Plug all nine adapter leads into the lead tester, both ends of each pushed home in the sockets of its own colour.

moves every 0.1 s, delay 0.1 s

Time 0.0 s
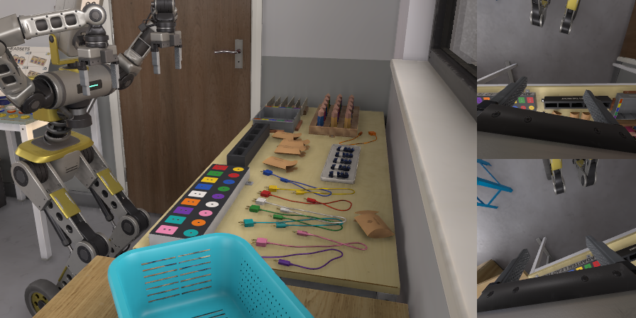C520 R398571595500600500548500588110e332531569 L440565652500600500548500588110e429524722

hold
B503500500
B510500500
B520500500
B531500499
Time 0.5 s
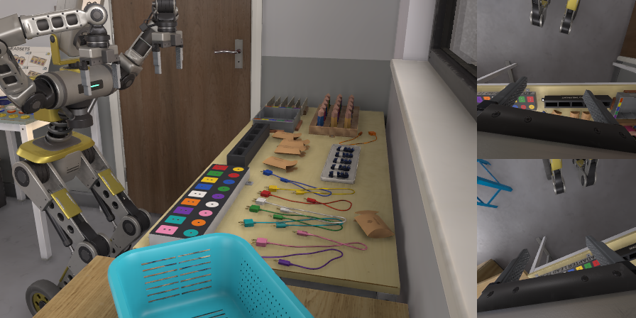C520 R400571594500600500548500588110e334531569 L442565651500600500548500588110e430524721

B541500499
B549500499
B555500500
B561500499
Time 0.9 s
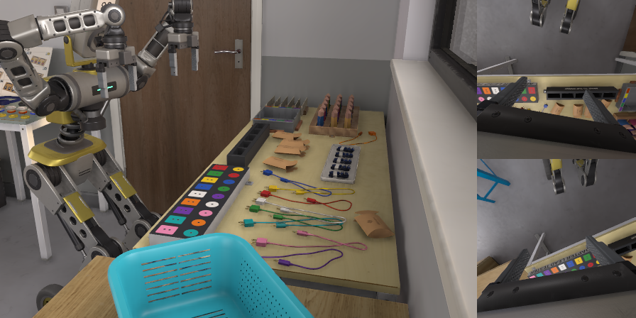C520 R416571584500600500549500587110e348531561 L458565642500600500548500588110e444524713

B565500499
B568500499
B568500499
B568500499
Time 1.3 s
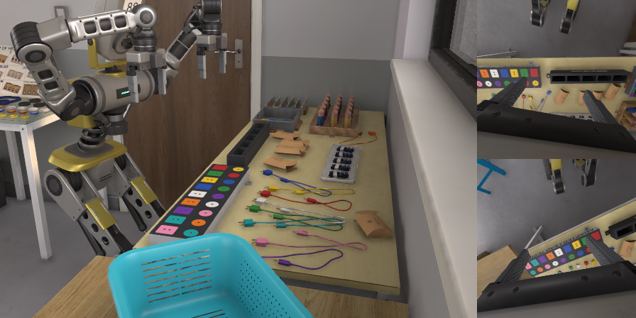C520 R441571571500600500549500587110e371531547 L483565628500600500549500587110e469524700

B566500499
B562500499
B556500499
B550500499
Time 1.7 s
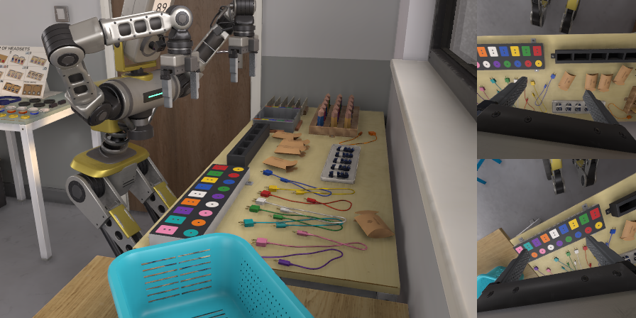C520 R465571557500600500549500587110e396531534 L507565614500600500549500587110e494524686

B542500499
B534500500
B524500500
B514500500
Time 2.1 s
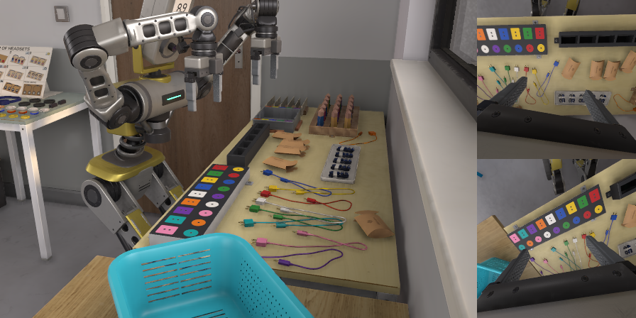C520 R480571548500600500549500587110e412531524 L522565605500600500549500587110e510524676

hold
hold
hold
hold
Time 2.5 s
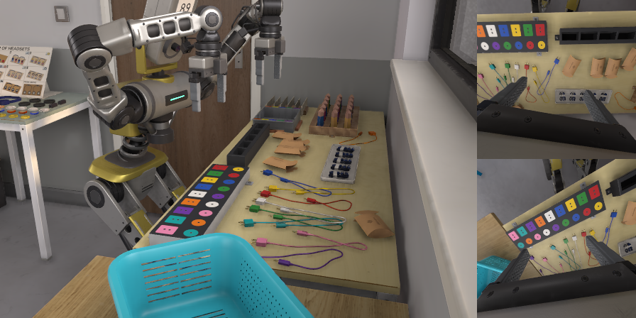C520 R481571547500600500549500587110e415531523 L524565604500600500549500587110e513524674

hold
hold
L500502499500499501500
L500506498499498502500
L499510497498497503500e510509502
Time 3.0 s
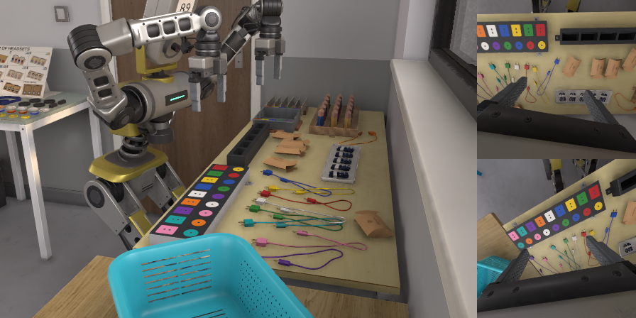C520 R482571547500600500549500587110e415531523 L524566604499600500548501588110e513524674

L499515497497495504500e516515504
L498519496496492505500e519518505
L497521495496490507500e520522506
L496523495495489509500e522526507
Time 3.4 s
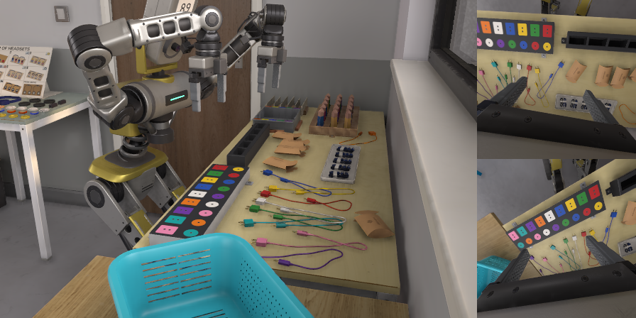C520 R482571547500600500549500587110e415531523 L523572602493600494540508591110e519529676

L496525494494487510500e523531509
L495526495494484511500e523535511
L495526496494482512500e521539514
L495524497493480513500e519541517
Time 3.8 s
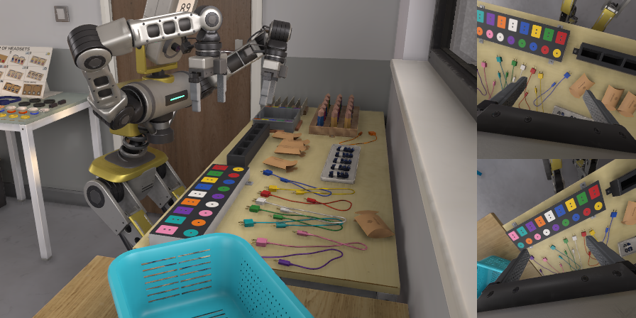C520 R482571547500600500549500587110e415531523 L521583600480597483517520596110e529542679

L495523498493478514500e516543520
L496521500494476514500e512544522
L497519502494474515500e508545523
L498517504495473516500e503541526
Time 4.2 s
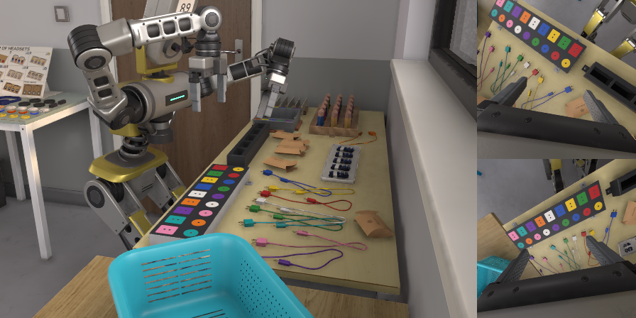C520 R482571547500600500549500587110e415531523 L519593600470589465480529593110e536560687

L500516506495473516500e499540526
L502515507496473515500e495537528
Re501501501 L503513509497474515500e492532527
L503512510498475515500e489528527
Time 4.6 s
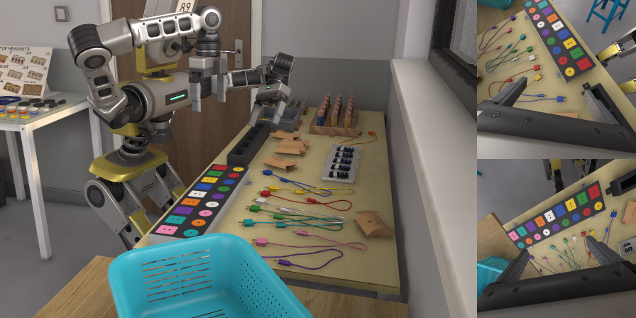C520 R482571547500600500549500587110e415530522 L520600602468578447438526574110e535577699

L503510510498476514500e488524524
L503509510499478512500e487518524
L502508510499481511500e487514520
L502507510499483510500e487510519
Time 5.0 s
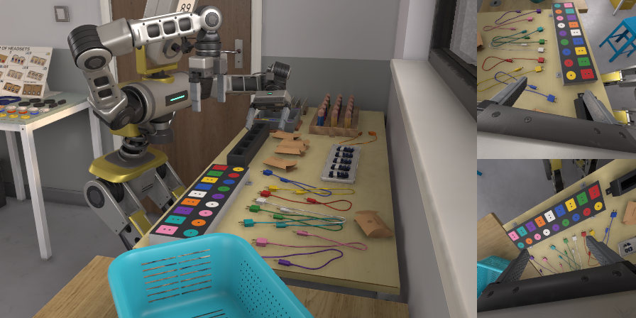C520 R482571547500600500549500587110e415531523 L521604607474571435413513548110e530588709

L502507509500485508500e489508515
L501504508500488506500e490505514
L500503506500491505500e492503511
L501503504500494503500e495502506
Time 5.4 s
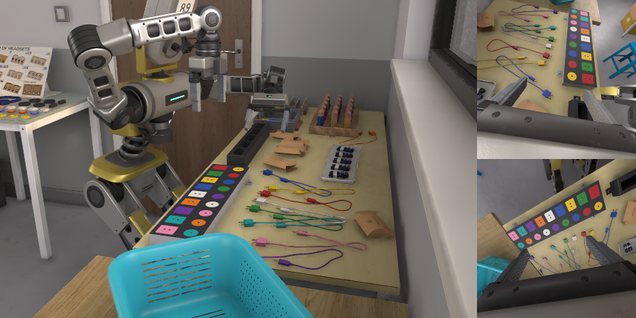C520 R482571547500600500549500587110e415531523 L522606610480568429404502529110e525591717

L500502502500497502500
hold
hold
hold
hold
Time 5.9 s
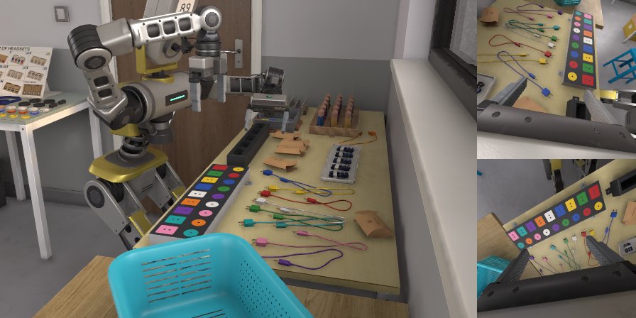C520 R482571547500600500549500587110e415531523 L522607611482567428403500525110e524592719

R500500500500501500500
R502500500500503500500
R503501500500505500500
R505502500500509501500
R506502499500512501500e508502499
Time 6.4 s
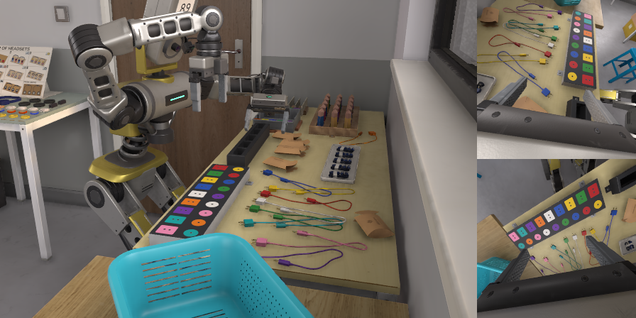C520 R482571547500600500553500585110e416530523 L522607611482567428403500525110e524592719

R508503499500514501500e510503498
R510504500500517501500e510502499
R511504500500520500500e511501501
R512505500500523501500e512503501
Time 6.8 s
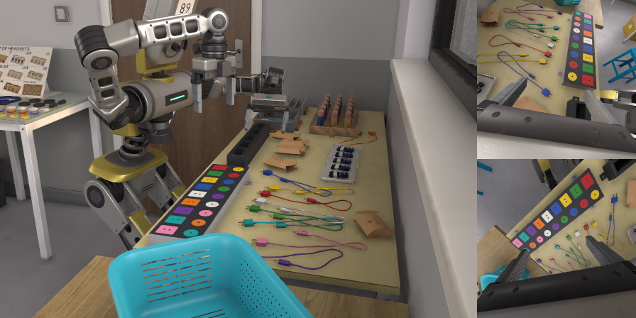C520 R486572547498600500569501572110e420531523 L522607611482567428403500525110e524592719

R514506500500525501500e515503501
R515506501499527501500e517503501
R516507501499529501500e517504501
R517509501499531502500e518505502
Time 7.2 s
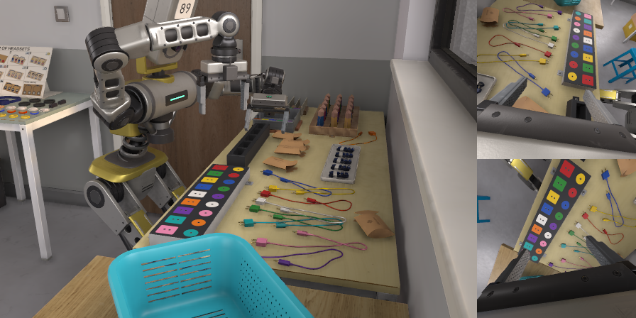C520 R491574547497600501591502542110e426532523 L522607611482567428403500525110e524592719

R517510501499533502500e519506502
R517511502499534502500e519507501
R518512503499535501500e519508502
R519513503499535502500e520509502
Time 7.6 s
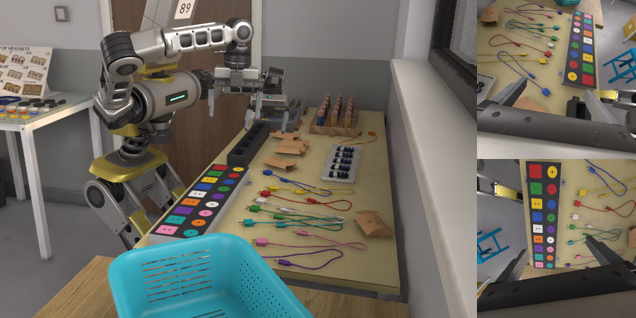C520 R499579548494600501600506495110e434534524 L522607611482567428403500525110e524592719

R518514504499536502500e520510503
R518515504498537502500e520511503
R518516505498537503500e520512503
R517516505499536503500e520512503
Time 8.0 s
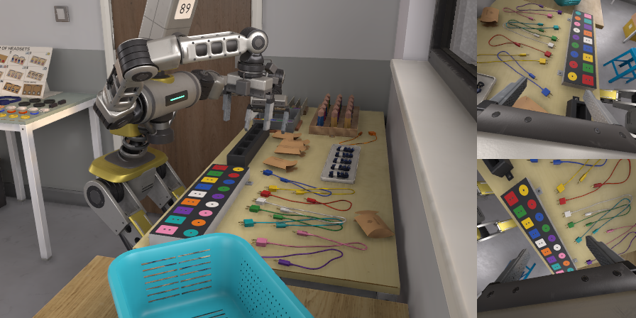C520 R507585549492600503583508445110e443539525 L522607611482567429403500525110e524592719

R516516505498535503500e518512504
R515517506498535503500e518513504
R515517507498534503500e517513504
R514517507498533504500e516513505
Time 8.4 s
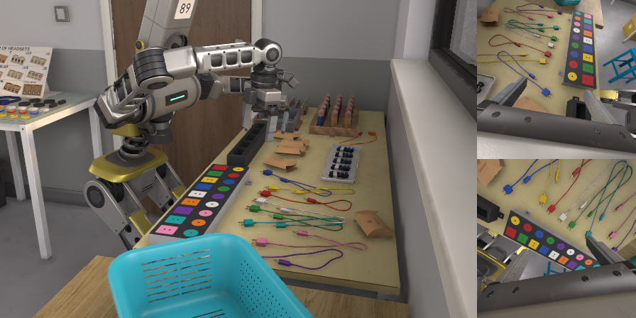C520 R514592552489599505543510410110e451544527 L522607611482567428403500525110e524592719

R512516507498531504500e515513505
R511516507498529504500e513513504
R510515506497528503500e512512504
R509515506497526503500e511512504
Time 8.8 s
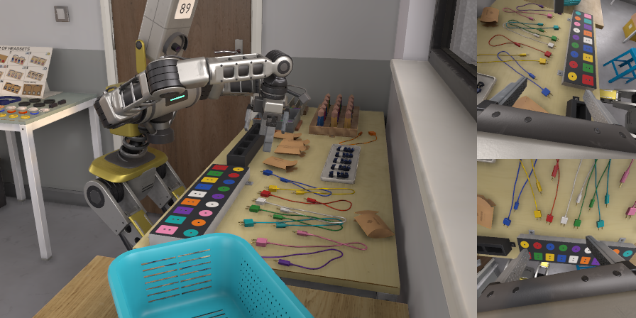C520 R519599555486599508498508400110e458550529 L522607611482567428403500525110e524592719

R508514506498523503500e510511504
R507512506499520503500e509509504
R506510505499517503500e508508504
R505509504498515503500e508508504
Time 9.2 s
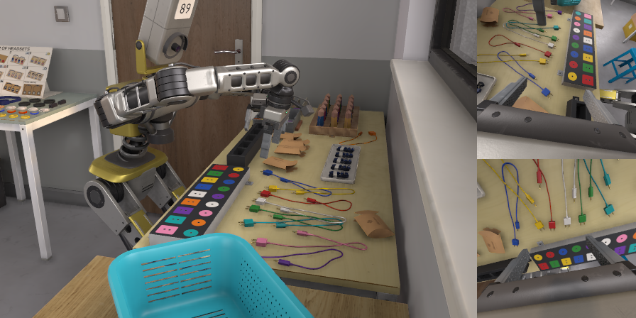C520 R523605557484598510463504407110e462554531 L522607611482567428403500525110e524592719

R504508503498512502500e504506502
R503505503499509501500e503504501
R502503502500506501500
R501502501500503501500
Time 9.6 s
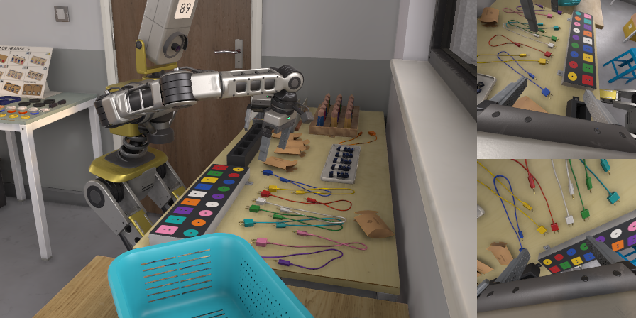C520 R524608559483598511447500415110e465557532 L522607611482567428403500525110e524592719

hold
hold
R499511500500500500460
R499524500500500500460
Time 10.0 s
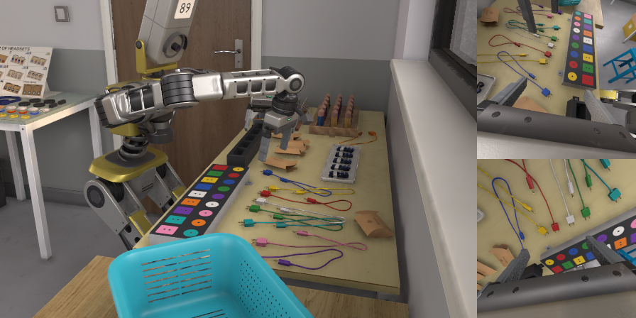C520 R525608559482598512444500417110e465557532 L522607611482567428403500525110e524592719

R499533500500500500460
R500535500500500499466
R500529500
R500519500
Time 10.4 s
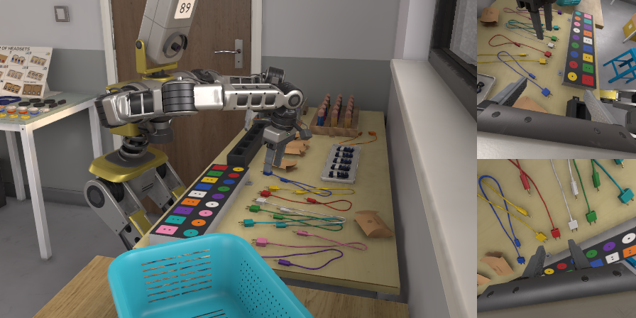C520 R524621559483598512444500417036e465563530 L522607611482567428403500525110e524592719

R500509500
hold
hold
hold
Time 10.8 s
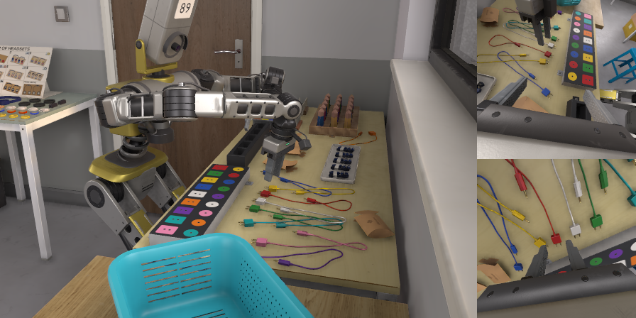C520 R524626559483598511444500417036e466565530 L522607611482567428403500525110e524592719

hold
R498505502503500504500
R496510504506500509500
R495515505508500512500
R495516506508500512500
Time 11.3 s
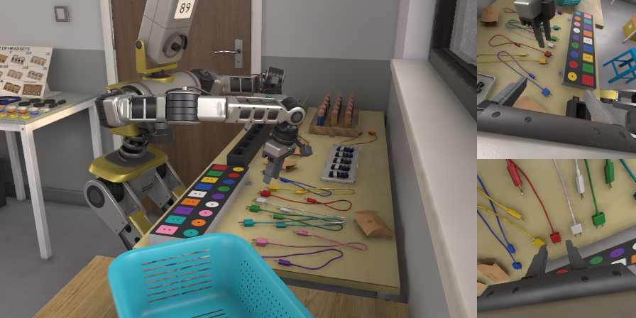C520 R523629560475595517444500417036e467568531 L522607611482567428403500525110e524592719

R495518506508500512500
R495518505507500510500
R496517503504499507500
R497514502502499503500
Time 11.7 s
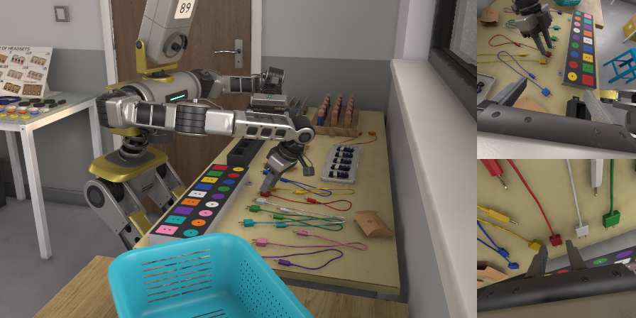C520 R521636562460588527444500417036e472577536 L522607611482567428403500525110e524592719

R498510501
R499507501
hold
hold
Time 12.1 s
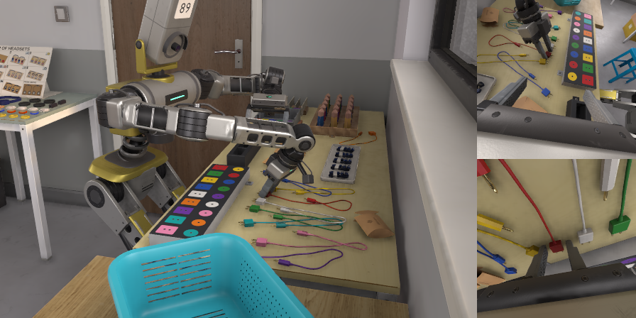C520 R520640563459587528445500417037e473580537 L522607611482567428403500525110e524592719

R500500500
hold
R500500500500500500463
hold
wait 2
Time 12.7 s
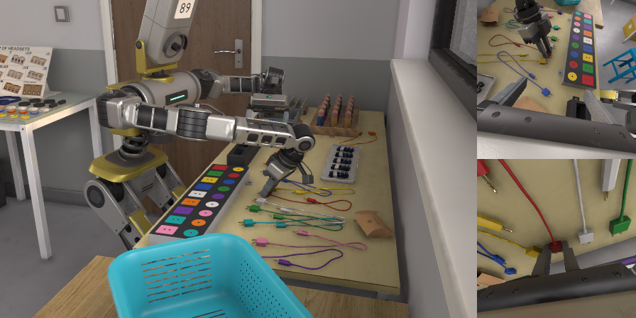C520 R520640563459587528445500417022e473580537 L522607611482567428403500525110e524592719

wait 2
R501488500 L500500500500500500460
R503474499499498498500
R509459495496492494500
R516451492493486489500
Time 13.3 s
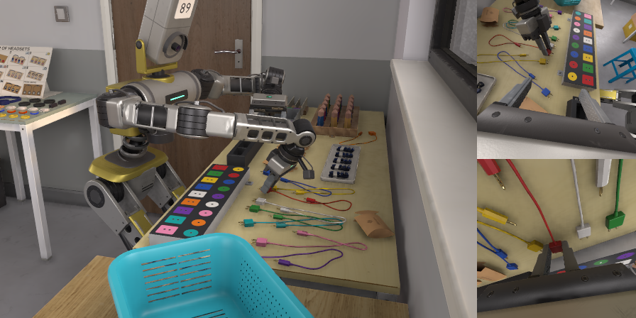C520 R521635563459587527446501416022e473577537 L522607611482567428403500525077e524592719

R521446490492482486500
R524445489492480483500
R524444489493478482500
R524443491494476482500
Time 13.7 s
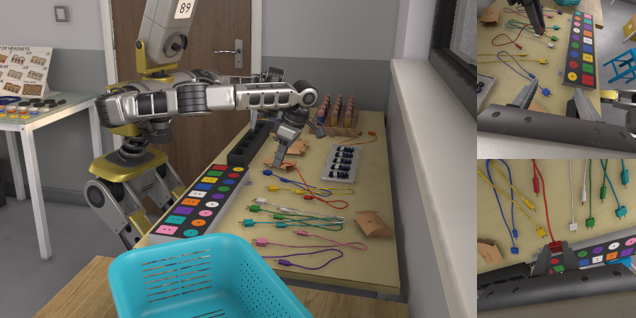C520 R529613559473596508468500405022e473563541 L522607611482567428403500525070e524592719

R522443492497476481500
R520443492499475481500
R517441492500473481500
R515440495502472481500
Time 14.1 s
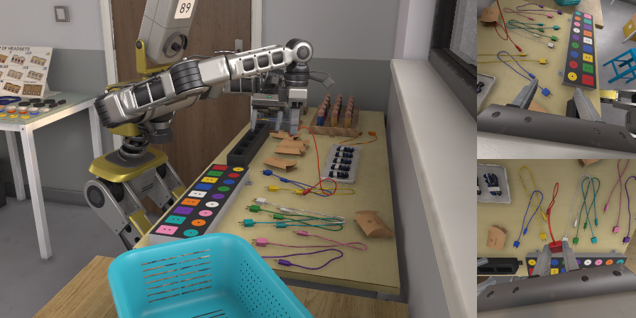C520 R539588555500600498503498400022e470550543 L522607611482567428403500525070e524592719

R509440497505471481500
R502441499507469482500
R493442502509467483500
R483444505511467484500
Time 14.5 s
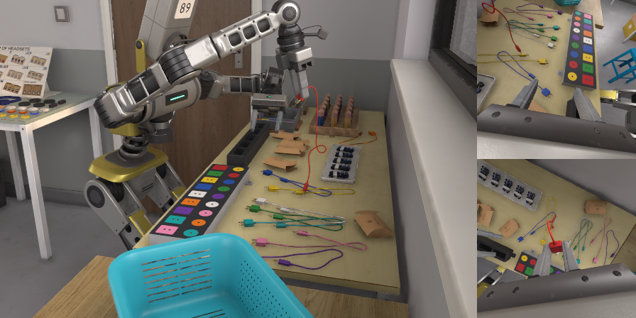C520 R542562553527596510545497411022e464542542 L522607611482567428403500525070e524592719

R470451509512468487500
R460458513512470491500
R454467516511473494500e479497481
R452475517510477496500
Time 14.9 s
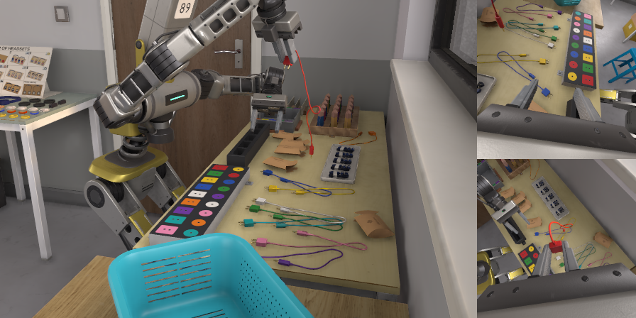C520 R531541557533585540580497440022e456539536 L522607611482567428403500525070e524592719

R457482515508481498500 L499500498
R465488512506486500500 L499501495499500500500
R476493509504490501500 L498503492498500501500
R485496506503494501500 L497503490498500501500
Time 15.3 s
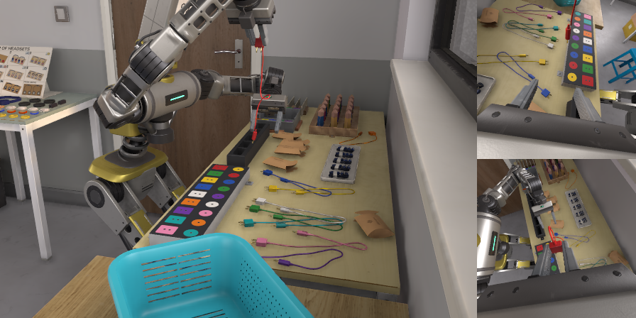C520 R513532563523578558594499465022e449540529 L521607610481567428403500525070e524592718

R493498503 L497503489497500501500
R497500501500499500500 L497503488497500500500
L497503488497500500500
R501500499500500500500 L497503488497500501500
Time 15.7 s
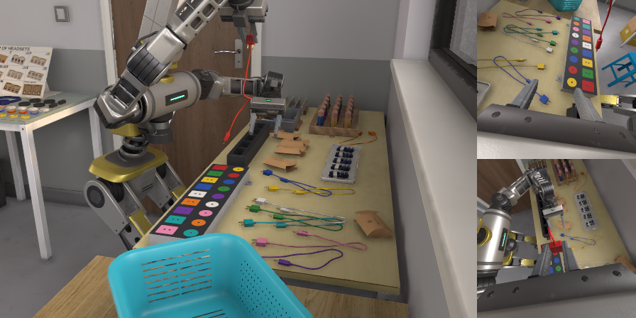C520 R509531565519577561595500470022e448540527 L520608606481564426403500525070e526594715

R501500499 L497503488497500501500
L497503488497500501500
L497503489497500501500
L498502491
